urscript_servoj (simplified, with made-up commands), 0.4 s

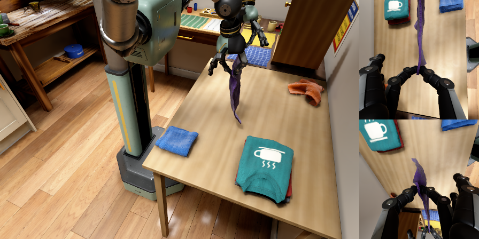R joints 146 39 -118 128 -60 28 6, 451 -123 1085, 19 17 -97, -98 10 -18, 0, tips 0 -11 145, 23 78 145, 0 7 148, -23 77 145. L joints 139 52 -113 131 -54 24 172, 448 107 1086, 20 -42 -89, -96 8 -25, 0, tips 0 8 145, 23 -78 145, 0 -7 148, -23 -86 142. Torso joints 675. Base. Camera 540 -833 1508, -27 66 -70, 92 39 1
right: servoj([2.5506, 0.6790, -2.0614, 2.2337, -1.0417, 0.4874, 0.1041])
right: rq_move(255)
right: set_thumb([0.000, -0.011, 0.145])
right: set_index([0.023, 0.078, 0.145])
right: set_middle([0.000, 0.007, 0.148])
right: set_ring([-0.023, 0.077, 0.145])
left: servoj([2.4232, 0.9069, -1.9710, 2.2938, -0.9400, 0.4142, 2.9946])
left: rq_move(255)
left: set_thumb([0.000, 0.008, 0.145])
left: set_index([0.023, -0.078, 0.145])
left: set_middle([0.000, -0.007, 0.148])
left: set_ring([-0.023, -0.086, 0.142])
set_torso([0.675])
set_base([0.000, 0.000, 0.0000])

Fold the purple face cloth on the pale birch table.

right: servoj([2.5440, 0.6747, -2.0660, 2.2234, -1.0403, 0.4855, 0.0958])
right: set_thumb([0.000, 0.014, 0.132])
right: set_middle([0.000, -0.030, 0.123])
left: servoj([2.4166, 0.9021, -1.9747, 2.2832, -0.9382, 0.4129, 2.9865])
left: set_thumb([0.000, -0.017, 0.132])
left: set_middle([0.000, 0.029, 0.123])
set_base([-0.106, 0.000, 0.0014])
